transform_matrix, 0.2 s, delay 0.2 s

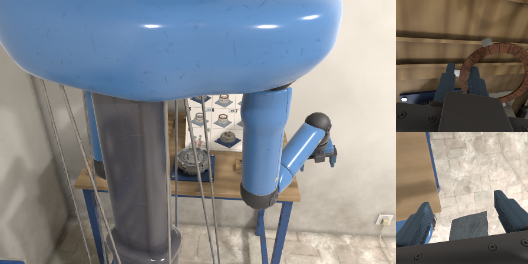R 475 -344 133, 35 -11 -93, 34 -91 23, 94. L 387 319 105, 26 8 -96, 93 26 27, 23. Base. Camera -590 -348 920, 76 33 -56, 41 -91 1
right matrix: 0.875 0.340 0.345 0.475 0.398 -0.911 -0.110 -0.344 0.277 0.234 -0.932 0.133; gripper: 0.094
left matrix: -0.277 0.926 0.255 0.387 0.961 0.264 0.084 0.319 0.010 0.269 -0.963 0.105; gripper: 0.023
base: 0.000 0.000 0.000

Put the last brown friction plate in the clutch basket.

right matrix: 0.875 0.340 0.345 0.476 0.398 -0.911 -0.110 -0.344 0.277 0.234 -0.932 0.132
left matrix: -0.037 0.977 0.210 0.379 0.999 0.033 0.025 0.214 0.017 0.210 -0.977 0.114; gripper: 0.000
